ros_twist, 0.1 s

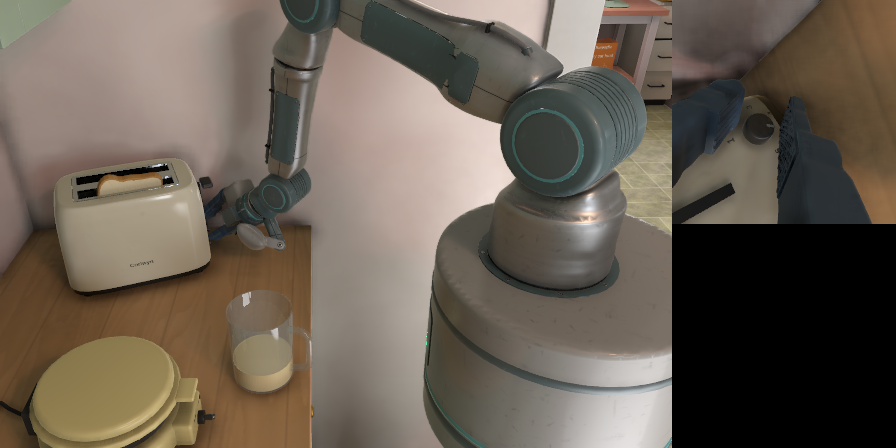R 703 -225 26, 75 -12 -65, -58 35 -74, 31. Camera 37 704 740, 33 -78 -53, -92 -39 0

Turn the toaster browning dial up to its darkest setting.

twist: {linear: {x: 0.006, y: -0.010, z: 0.003}, angular: {x: -0.53, y: -0.49, z: -0.08}}
gripper: {position: 0.031}
